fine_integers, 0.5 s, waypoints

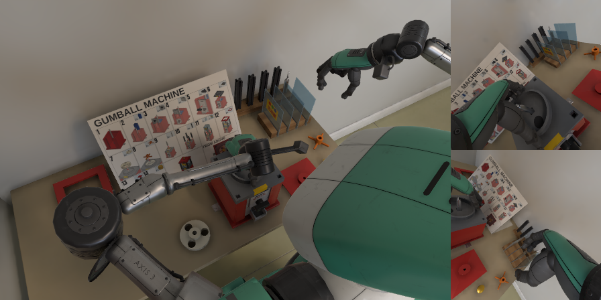R 433 -303 315, 1 2 -100, 91 41 1, 48, tips 15 16 124, 24 78 126, 6 78 125, -10 40 66, -21 39 60. L 414 -28 191, 0 -1 -100, -96 29 0, 96, tips 14 16 121, 21 -107 124, 4 -102 125, -13 -97 121, -28 -96 107. Base. Camera 58 255 925, 48 -29 -83, -50 -86 1
43327,-30259,31527,-16987,-26414,-273,4757,1521,1559,12421,2366,7825,12557,609,7807,12535,-970,3995,6604,-2111,3907,5952,41413,-2767,19083,18726,-25155,55,9600,1434,1624,12103,2072,-10660,12382,416,-10167,12543,-1270,-9746,12134,-2764,-9586,10666,0,0,0

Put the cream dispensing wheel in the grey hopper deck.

41722,-18490,31588,-16387,-26839,-181,4781,1530,1532,12422,2363,7836,12554,604,7797,12529,-974,3996,6555,-2087,3900,5958,41747,1841,29600,18510,-25338,107,9600,1756,1737,12061,2160,-11199,12065,416,-11038,12346,-1274,-11106,11941,-2794,-10805,10040,4,-2,0
